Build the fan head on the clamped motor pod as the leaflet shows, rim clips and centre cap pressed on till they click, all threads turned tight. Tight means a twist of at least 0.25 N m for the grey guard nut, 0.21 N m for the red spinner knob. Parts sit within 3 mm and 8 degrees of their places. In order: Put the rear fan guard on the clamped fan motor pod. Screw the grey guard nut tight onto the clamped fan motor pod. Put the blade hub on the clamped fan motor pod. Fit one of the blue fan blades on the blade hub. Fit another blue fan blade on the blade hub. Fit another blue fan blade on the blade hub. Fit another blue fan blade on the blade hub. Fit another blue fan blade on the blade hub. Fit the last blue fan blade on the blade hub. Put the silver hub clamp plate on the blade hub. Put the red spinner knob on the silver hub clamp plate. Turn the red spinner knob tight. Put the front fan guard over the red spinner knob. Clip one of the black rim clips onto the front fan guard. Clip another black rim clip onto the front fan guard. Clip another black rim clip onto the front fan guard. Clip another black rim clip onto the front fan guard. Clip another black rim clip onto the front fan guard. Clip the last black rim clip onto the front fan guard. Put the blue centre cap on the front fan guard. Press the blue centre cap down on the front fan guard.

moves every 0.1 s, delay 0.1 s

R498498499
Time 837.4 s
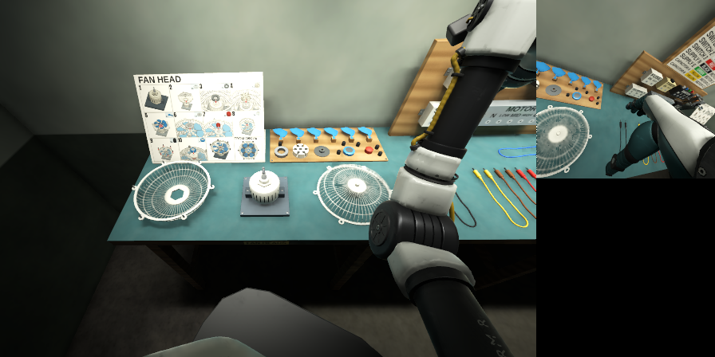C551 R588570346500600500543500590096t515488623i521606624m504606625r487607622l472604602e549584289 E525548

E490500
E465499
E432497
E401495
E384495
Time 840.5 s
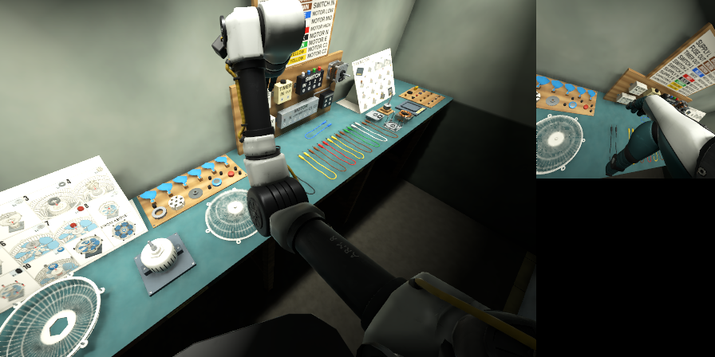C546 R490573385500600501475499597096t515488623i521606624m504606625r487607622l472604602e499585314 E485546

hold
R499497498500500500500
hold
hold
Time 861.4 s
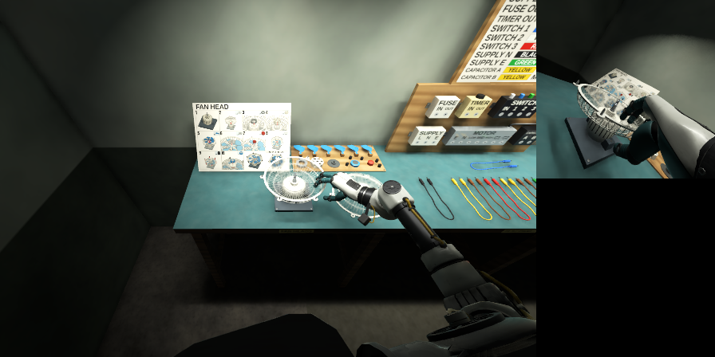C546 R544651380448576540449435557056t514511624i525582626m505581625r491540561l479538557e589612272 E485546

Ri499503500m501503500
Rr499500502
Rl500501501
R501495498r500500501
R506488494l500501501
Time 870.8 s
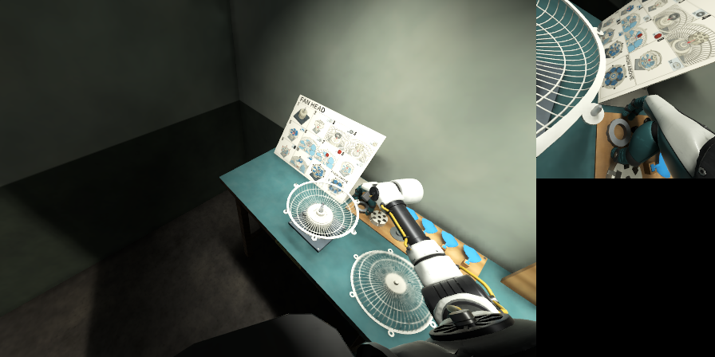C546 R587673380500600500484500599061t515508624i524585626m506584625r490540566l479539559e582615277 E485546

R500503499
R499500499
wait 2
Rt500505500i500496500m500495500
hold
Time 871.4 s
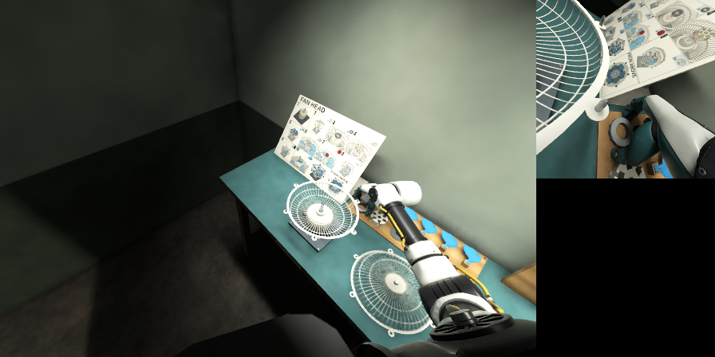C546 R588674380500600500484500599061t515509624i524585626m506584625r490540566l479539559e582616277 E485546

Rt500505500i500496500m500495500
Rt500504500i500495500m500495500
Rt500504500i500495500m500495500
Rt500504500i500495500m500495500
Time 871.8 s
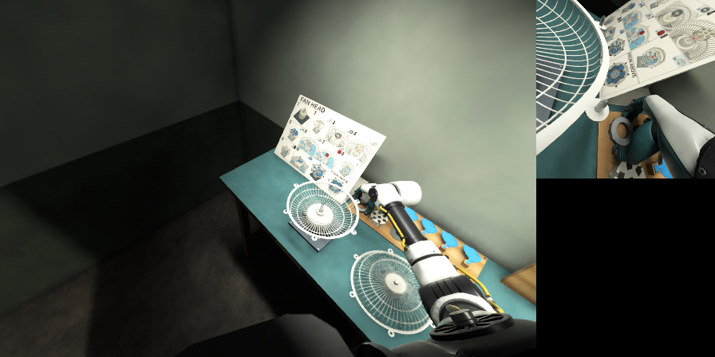C546 R587674380500600500484500599049t515514624i524580626m506578625r490540566l479539559e582616277 E485546

Rt500499500i500494500m500501500
Rt500501500i500499500m500499500
Rt500507499i499497499m500497499r500500499
Rt501514499i499495499m500493499r500500497l500500497
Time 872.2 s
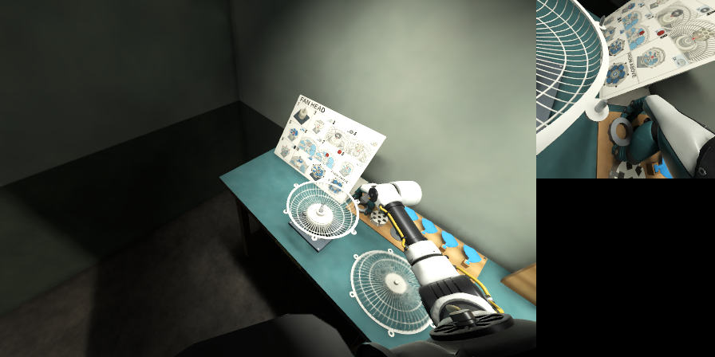C546 R588674380500600500484500599049t515513625i524577626m506577625r490540566l479539559e582616277 E485546

Rt501518498i499492499m500492498l501500497
Rr500500497
Rt501517497i499491499m500491498r500500497l501501498
Rl500500498
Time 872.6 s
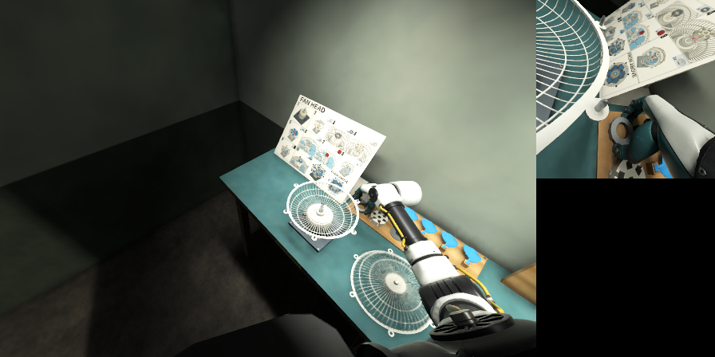C546 R588674380500600500484500599045t515516625i524577626m506576625r490540561l479540556e582616277 E485546

Rr500500497l500500498
Rr500500497l500500498
hold
R499496499r499501497l500501498
R499487499
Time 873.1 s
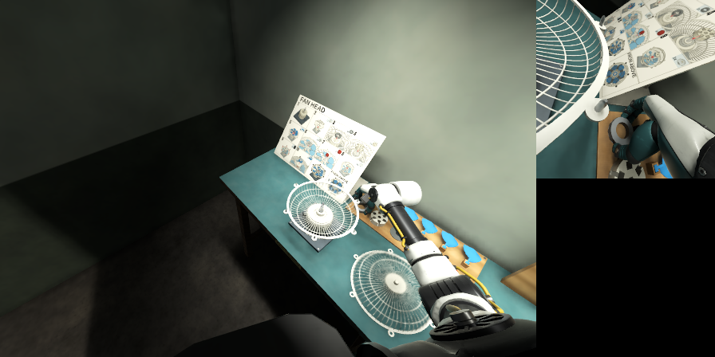C546 R587674380500600500484500599045t515516624i524577626m506576625r490541558l479540553e582616277 E485546

R499474498501497500500
R497460496501490502500r500501499l500501499
R494450494502483503500
R490443492501480503500
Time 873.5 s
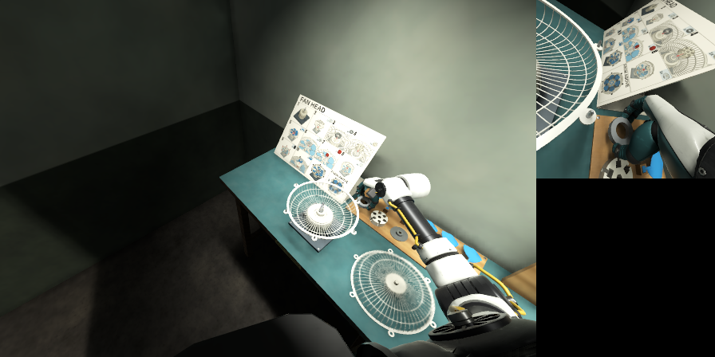C546 R587660379498600502473498596045t515516624i524577626m506576625r490542556l478541551e591609275 E485546

R486442489499480501500t500517497r500502499
R477448484498481499500
R466456480498482497500
R454469478499484497500
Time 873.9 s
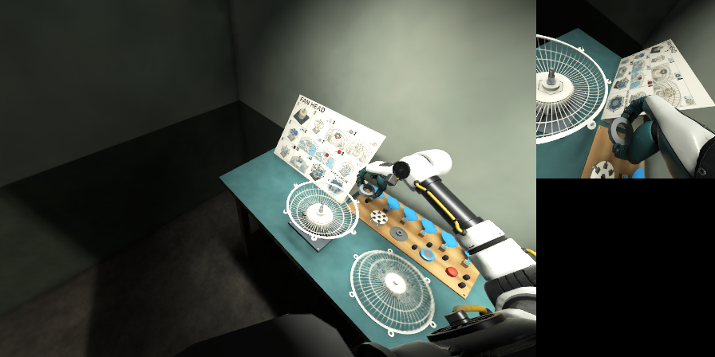C546 R578640373499600500448499586045t515516624i524577626m506576625r490543556l478542551e602595274 E485546

R447481479499486499500
R443492483500489501500
R441498486500490502500
R442504485500489501500
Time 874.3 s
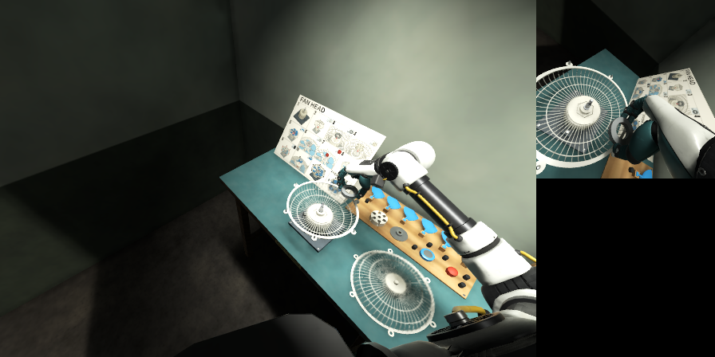C546 R556636366500600500434500576045t515516624i524577626m506576625r490543556l478542551e596604275 E485546

R448510483499488500500
R465519486499490499500
R482527492500494499500
R494527496
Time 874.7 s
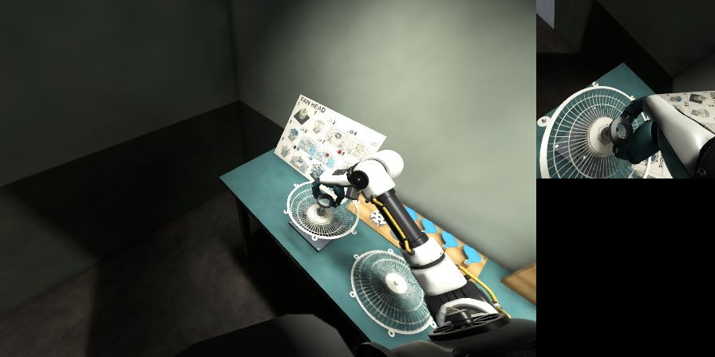C546 R541643361501600500425501566045t515516624i524577626m506576625r490543556l478542551e582618274 E485546

R499521499
R500511500
R499505499
hold
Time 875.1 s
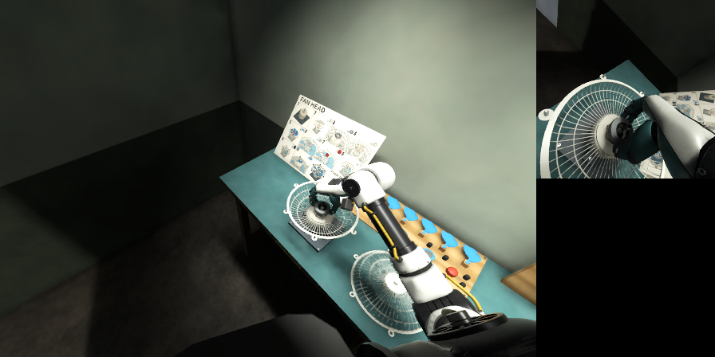C546 R541650361501600500425501566045t515516624i524577626m506576625r490543556l478542551e578620272 E485546

hold
R499499500
hold
hold
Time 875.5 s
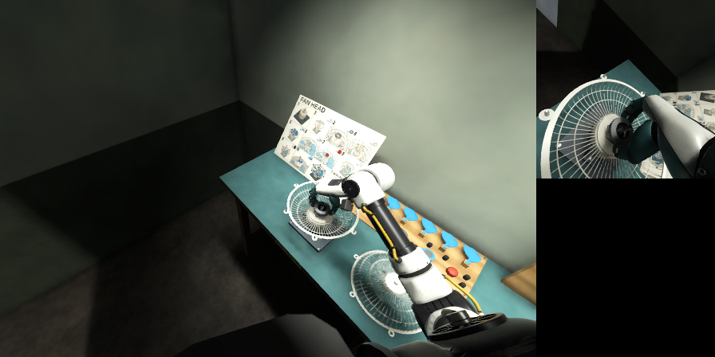C546 R541650361501600500425501566045t515516624i524577626m506576625r490543556l478542551e578621272 E485546

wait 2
R499499499
R499501499
R498502499501500501500
R498502500
hold
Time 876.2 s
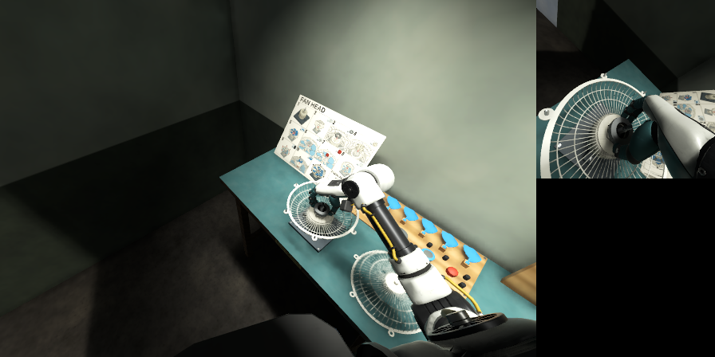C546 R541651361500600501425499566045t515516624i524577626m506576625r490543556l478542551e578621271 E485546

R499500499
hold
hold
R500499500
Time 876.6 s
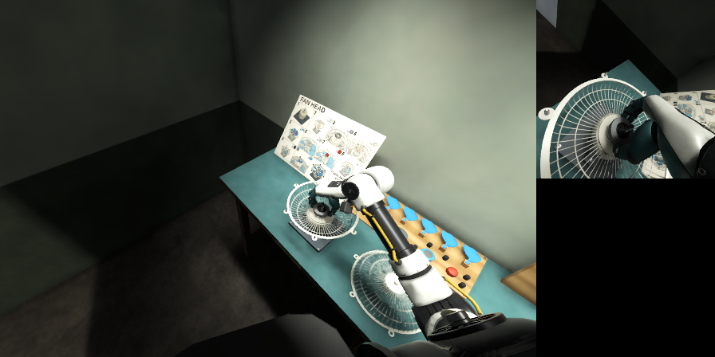C546 R541651361500600501425499566045t515516624i524577626m506576625r490543556l478542551e578621271 E485546

hold
hold
R498499500
hold
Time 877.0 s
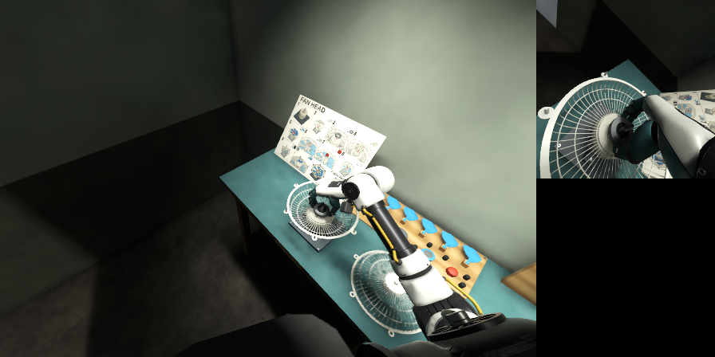C546 R541652361500600501425499566045t515516624i524577626m506576625r490543556l478542551e578621271 E485546

R498500500
R499500499
R499501499
R499501499
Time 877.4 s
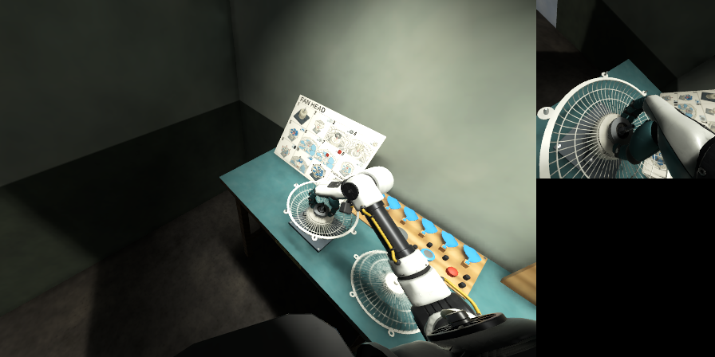C546 R541652361500600501425499566045t515516624i524576626m506576625r490543556l478542551e578621271 E485546

hold
R499499500
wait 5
R499498499500509499500
R498498499499520499500
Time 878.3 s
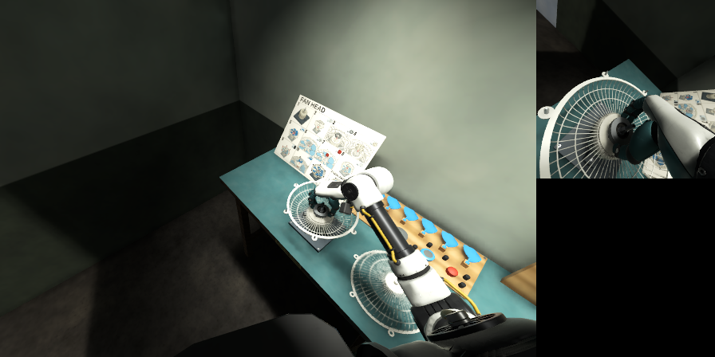C546 R541652361500600501425499567045t515516624i524576626m506575625r490543556l478542551e577622270 E485546

R498499500500531500500
R499499500500537500500
R499498500500534500500
R499499500500526499500t503518498
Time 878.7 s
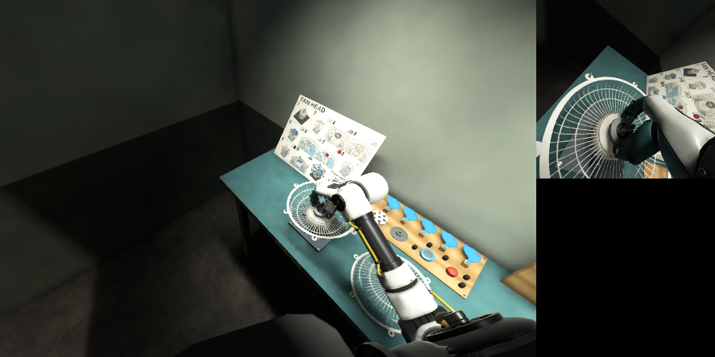C546 R540652361500600500460500592045t514515624i524576626m506575625r490543556l478542551e566629265 E485546

R499499500500515499500
hold
hold
hold
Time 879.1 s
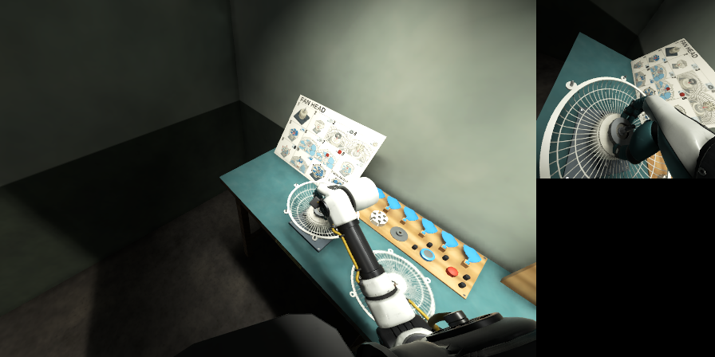C546 R541652361500600500478500597045t514515625i524576626m506575625r490543556l478542551e562631264 E485546

Rt501509499i500496499m500496499
Rt499500500i500499500m500500501
Rt500498500i500502500m500502500
Rt500499500
R498499495
R497499488
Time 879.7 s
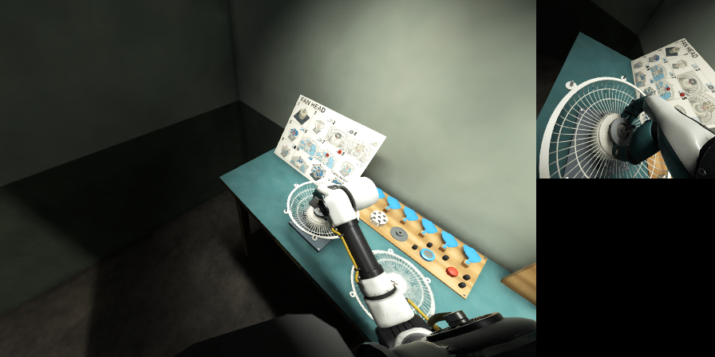C546 R541652361500600500478500597050t514513625i524578626m506577625r490543556l478542551e561631264 E485546

R504499488t500501500
R519499495m500496499
R528500504i499494500m500492499
R526500512i498490500m500492499
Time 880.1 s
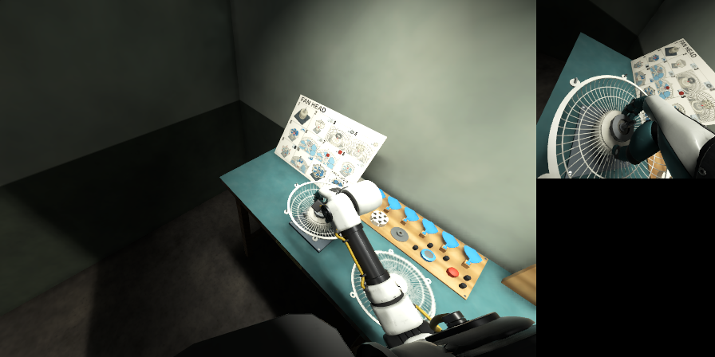C546 R545652359500600500478500597054t514513625i525586626m506580625r490543556l478542551e572627261 E485546

R511499516i499489499m500498500
R492498517i500496499m500501500r500499502l500499501
R476498510t500501500i500501500m500502500r500498504
R466499500t501502499i500503500r500496505l501498505
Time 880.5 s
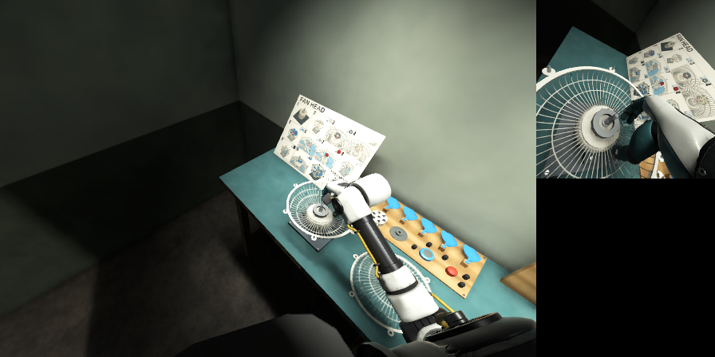C546 R547653365500600500478500597047t514514625i524575625m506576625r490543557l478541552e565628268 E485546

R467499490r500498506l501499504
R473498484t509507500
R488498483t510513501r500501503l500500502
R506499484t506511500
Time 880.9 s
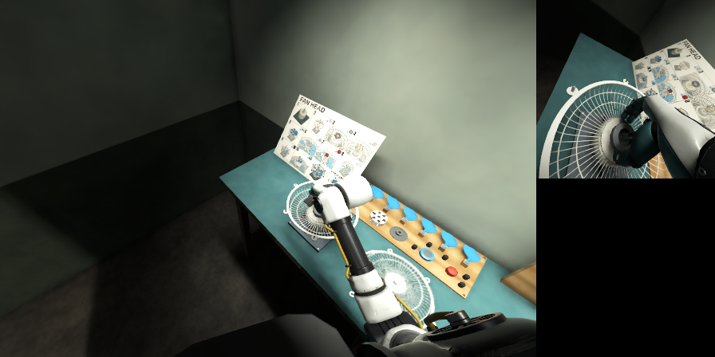C546 R536653361500600500477500597050t514512624i523577625m506577625r490540563l479540556e555633264 E485546

R522501489t501503500l500500502
R532501498t499499500r500500501
R534501506t498497500i500498500m499492499
R527500512i499492500m500492499
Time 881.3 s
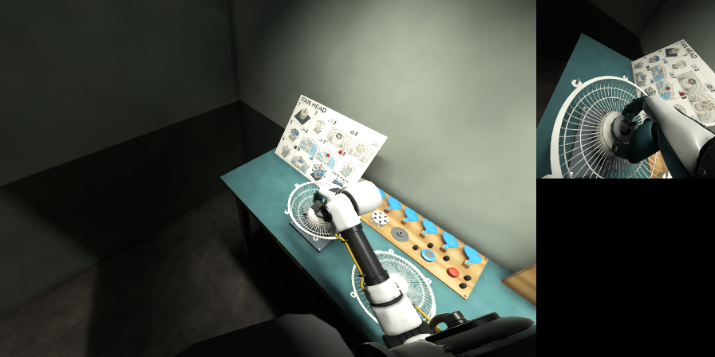C546 R545652359500600501477499597050t516517624i525585625m506580625r490541564l478540558e572627261 E485546

R510499515i499492500m500498500
R491498516i500497500m500501500
R476499510i500500501r500500501l500499501
R467499500i500501500
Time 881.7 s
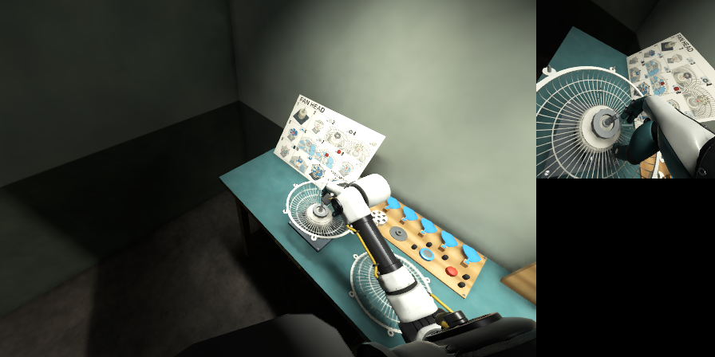C546 R546653365500600500478500597046t515515624i524576625m506577625r490541565l478540558e565628268 E485546

R468499490
R473498483t509507501
R487498482t511513501
R505499484t507511500
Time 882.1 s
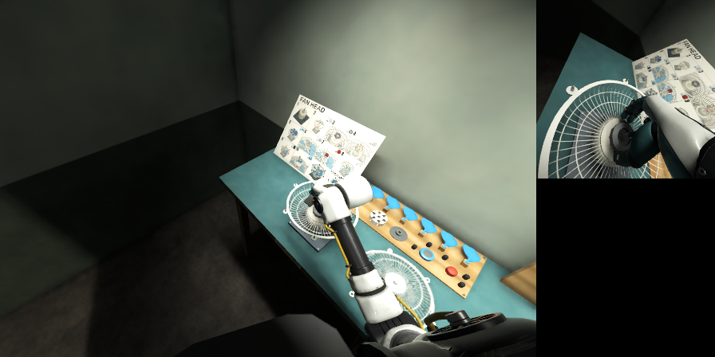C546 R536653361500600500477500597050t514512624i524577625m506578625r490541566l478539559e555633264 E485546

R520502489t501503500
R532501497t498499500m500496500r500499500
R534501506m499492500
R528501512i499492500m500491499
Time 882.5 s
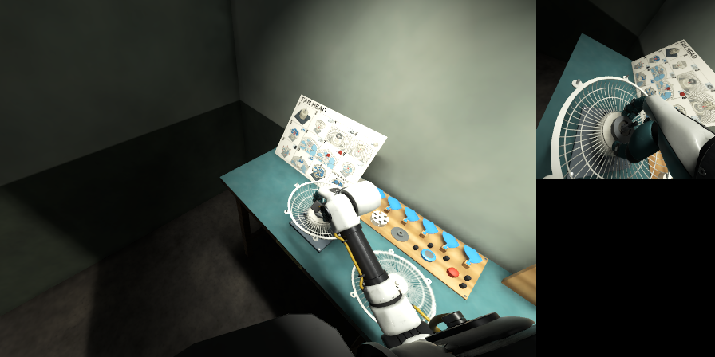C546 R545653359500600501477499597051t516517624i525586625m506581626r490540566l478539559e572628261 E485546

R511500515i499491500m500498500
R492498516i499497500m500501500
R476498510i500501500
R466499501
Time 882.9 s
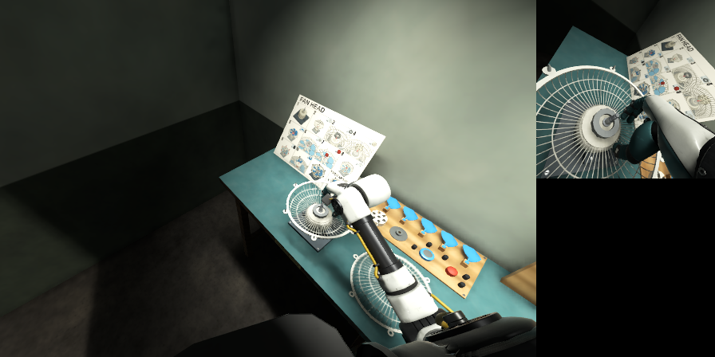C546 R546653365500600500478500597045t515516624i523576625m506577625r490540566l478539559e565628268 E485546

R467499490
R473499483t510506501
R487499482t512513501
R506500484t508511500
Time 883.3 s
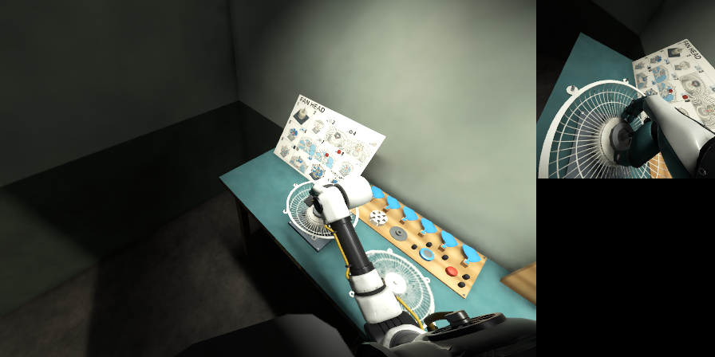C546 R536653361500600500477500597051t514512624i524578625m506578625r490540566l478539559e555633264 E485546

R521500489t502503500
R532500497t498499500
R533501505m499492499
R527500512t498498500i498491500m500492499
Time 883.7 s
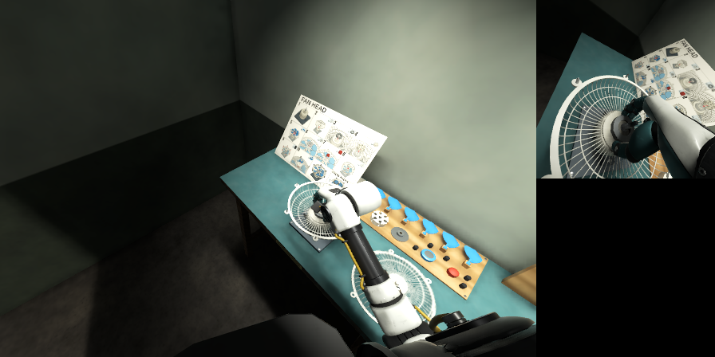C546 R545653359500600500477500597051t517517624i525586626m506581626r490540566l478539559e571628261 E485546

R511499516i498491500m500498500
R492498516i499496500
R476499509i501500500m500501500
R467499500i501502500m500501500
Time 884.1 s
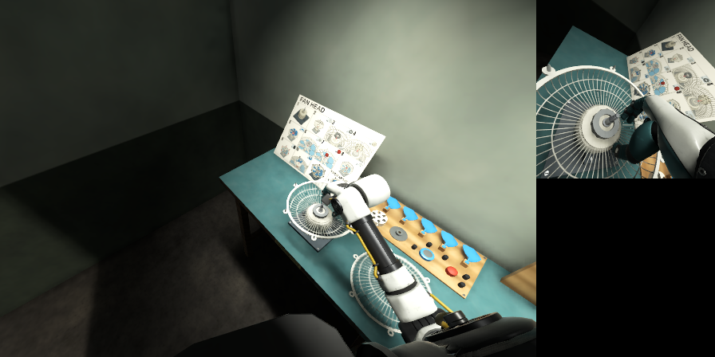C546 R546653365500600500478500597045t515516624i523576626m506577625r490540566l478539559e565628267 E485546

R468499491
R473499483t509506501
R487499482t512513501
R505500484t507511500
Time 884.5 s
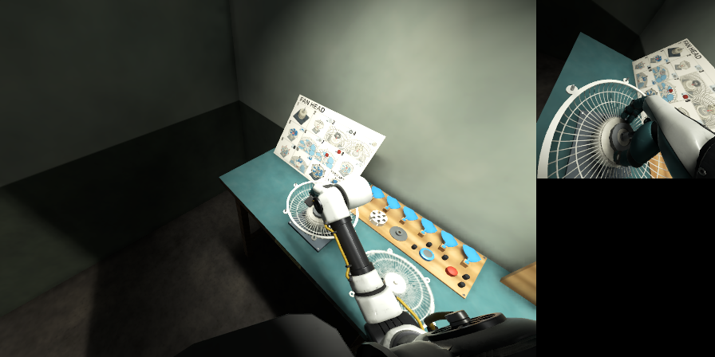C546 R536653361500600500477500597051t514512625i524578626m506577625r490540566l478539559e555633264 E485546

R521500490t501503500
R532500497t498499500
R534500505m499492499
R527500512i498492500m499492499
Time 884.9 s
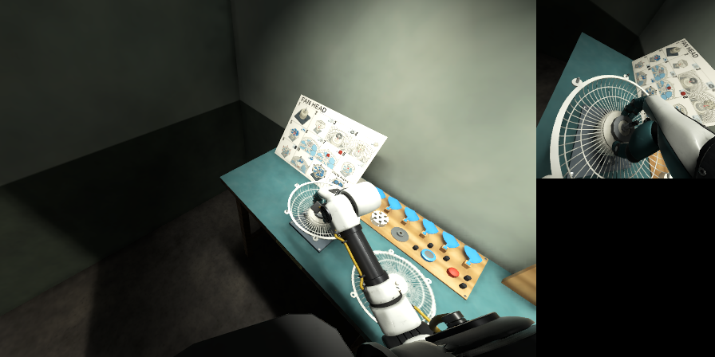C546 R545653359500600500477500597051t516517625i525586626m507581626r490540566l478539559e571628261 E485546

R511499516i498491499m500498500
R492498516i499496499m500501500
R476499510i501500500
R467499500i501502500
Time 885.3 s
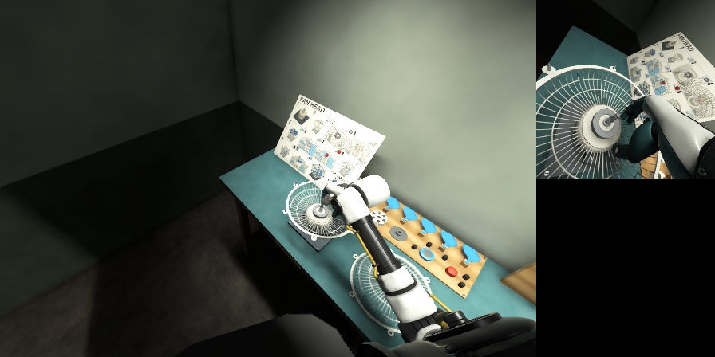C546 R546654365500600500478500597045t515516625i523576625m506577625r490540566l478539559e565629267 E485546

R467499490
R473498483t510506500i500501500
R487498482t512513500
R506500484t507511499
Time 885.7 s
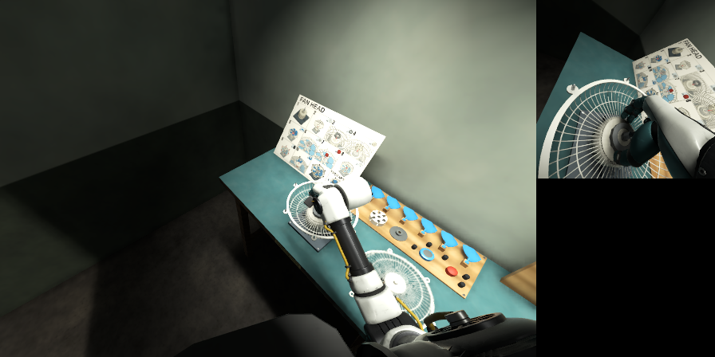C546 R536654361500600500477500597051t514512624i524578625m506578625r490540566l478539559e554633264 E485546

R521501490t501503500
R531500497t498499501m500496500
R523500503t497497501m499492499
R499500505i498492500m499492499
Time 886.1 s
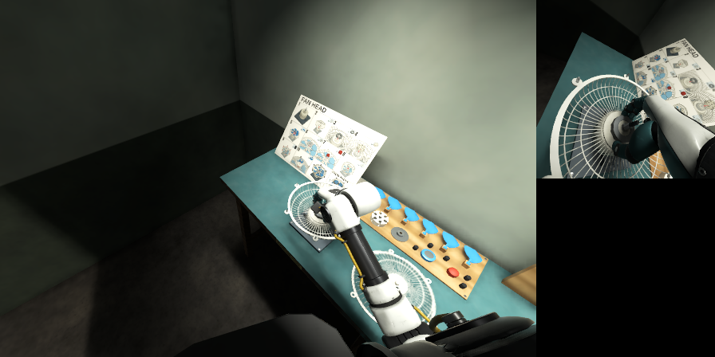C546 R545654359500600500477500597051t516517624i525586625m507581626r490540566l478539559e569629261 E485546

R483500505i498490500m500498500
R484499503i499491500m500501500
hold
hold
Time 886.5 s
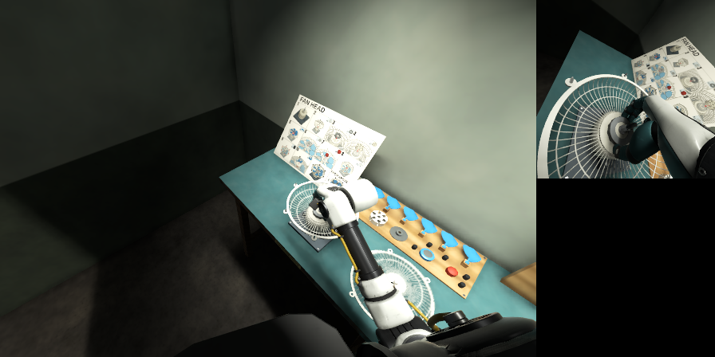C546 R541654361500600500478500597049t513513625i523577626m506577625r490540566l478539559e561631264 E485546

Rt503504499i500497499
R500499498
R498499492t503505499i500498499
R499499486
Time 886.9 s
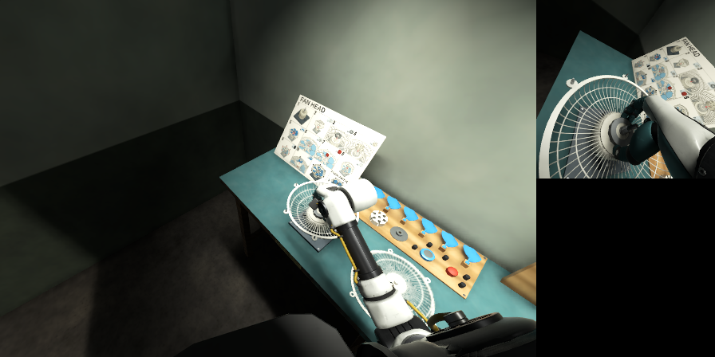C546 R541654361500600500478500597048t514514624i524577625m506578625r490540566l478539559e561631263 E485546

R512499490t502503500
R526499499t500499501m500495500
R530500508t499498501i499490500m500492500
R520500514i498486500m500496500
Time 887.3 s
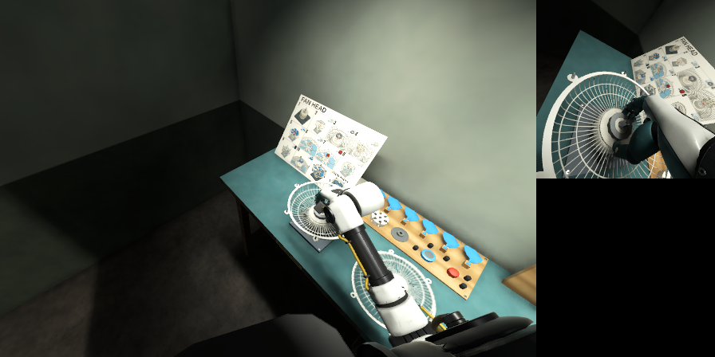C546 R547654359500600500478500597049t516517624i525583625m506579626r490540566l478539559e573627261 E485546

R501499516m500499500
R483498514i500501500m500501500
R470498505i501505500
R466498496
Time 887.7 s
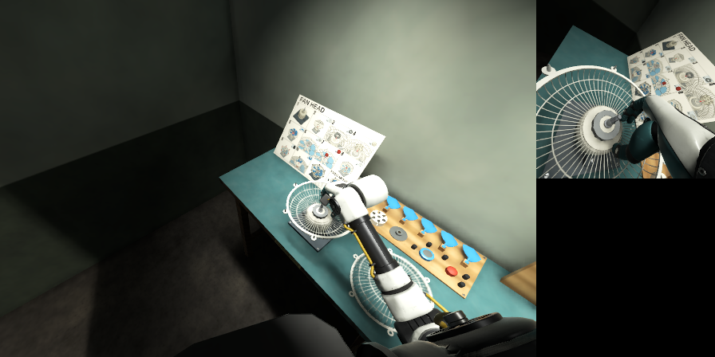C546 R545654365500600500478500597045t515515625i523574625m506577626r490540566l478539559e563629267 E485546

R470498486i500503500
R479498482t509510500
R497499483t508513500
R514500487
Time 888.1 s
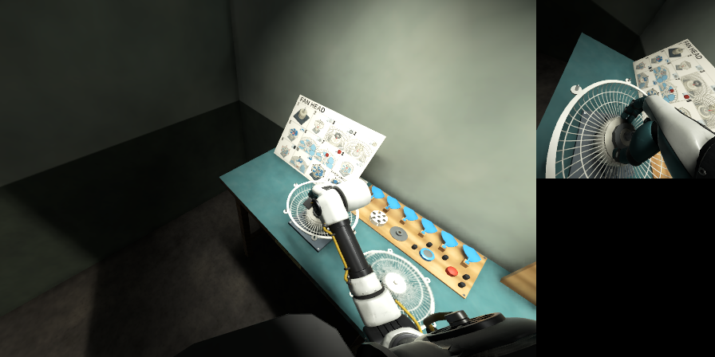C546 R536654360500600500478500597048t515514624i524578625m506578626r490540566l478539559e556633263 E485546

R527499494t500501500
R534499501t498498500m499494499
R531500509i499494500m499491498
R520500514i499490500
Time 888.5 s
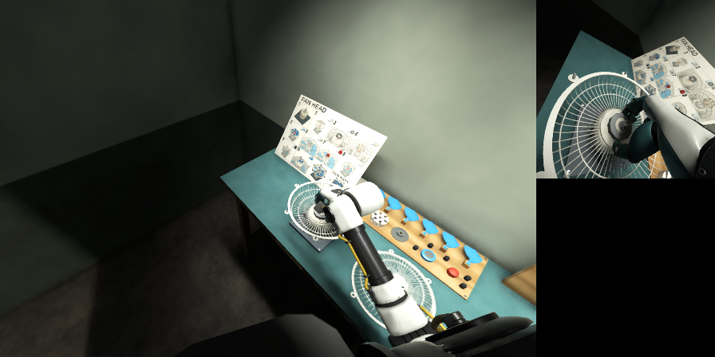C546 R547654359500600500477500597049t516517624i524584625m506579626r490540566l478539559e573627261 E485546

R501498516i499493500m500499500
R484498514i500499500m500501501
R470498505i500501500
R466499496
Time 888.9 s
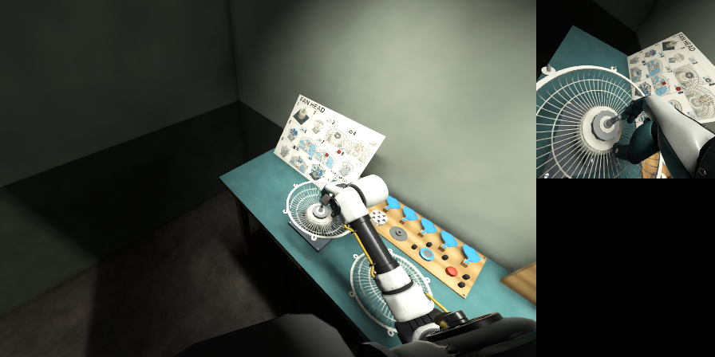C546 R546654366500600500478500597046t514516624i523576625m506577625r490540566l478539559e563629267 E485546

R470498486i500501500
R479498482t510510501
R497498483t509513501
R514499487t505507500
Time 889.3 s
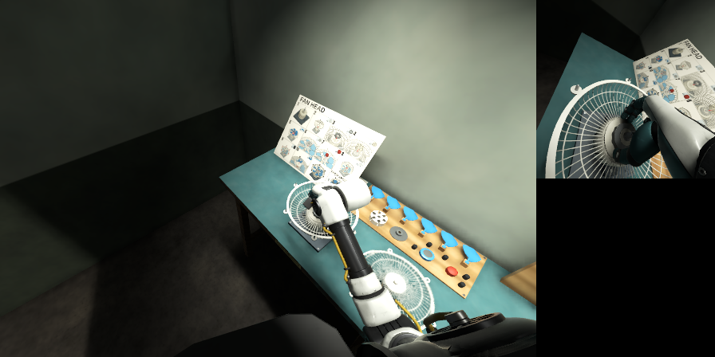C546 R536654360500600500478500597048t515514624i523577625m506578626r490540566l478539559e556633263 E485546

R527500494t500501500m500498499
R531500500t498498500
R515500504m499491498
R493499505i498490500m500494499
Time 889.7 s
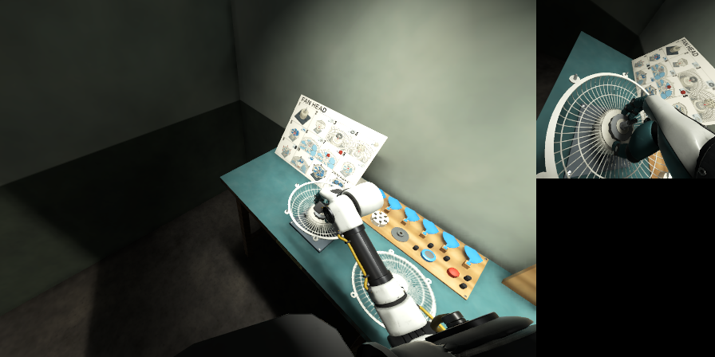C546 R546654359500600500477500597050t516517625i525586626m506579625r490540566l478539559e570628261 E485546

R483499503i498489499m500499500
R487499501i499491499
R494499500m500502501
hold
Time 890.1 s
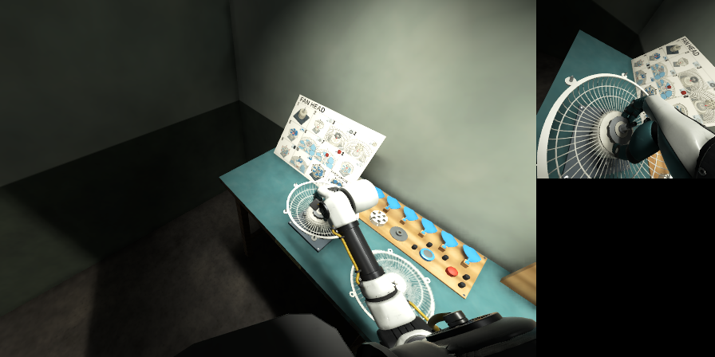C546 R541654361500600500478500597048t515514625i523578625m506577625r490540566l478539559e561631263 E485546

Rm500501500
hold
Rt501503499i501496499
Ri501496500
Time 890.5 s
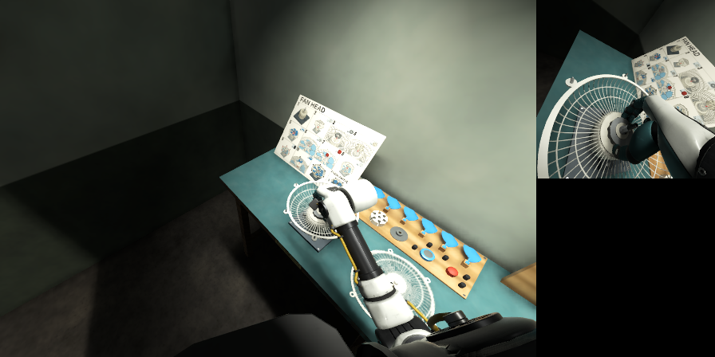C546 R541654361500600500478500598048t515514624i524577625m506578625r490540566l478539559e561631263 E485546

Rt501504499
hold
Ri500497500
Rt501504500
Rt501505500
Rt501501500i500498500m500495500
Ri500499500
Rm500495500
Rt501512499i499494499m500497499r500500499
Rt502523496i499489498m500492497r500500497l501501498
Rt503531493i499485497m500488496l501501497
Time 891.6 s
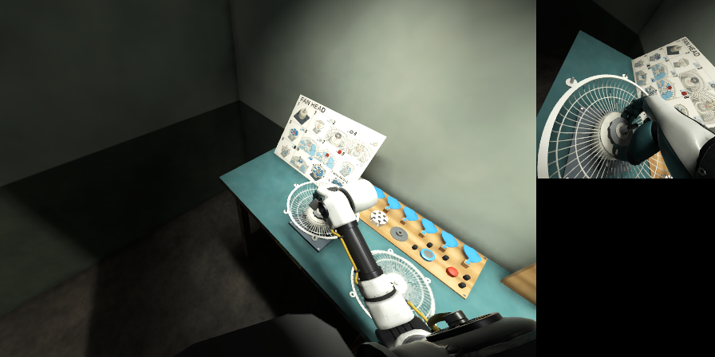C546 R541654361500600500478500597045t515515624i524577625m506576625r490540565l478539559e561631263 E485546

Rr500500497
Rt503530493i499484497m500487496r500500497l501501498
Rr500500497l501501498
Ri498484497r500500497l500500498
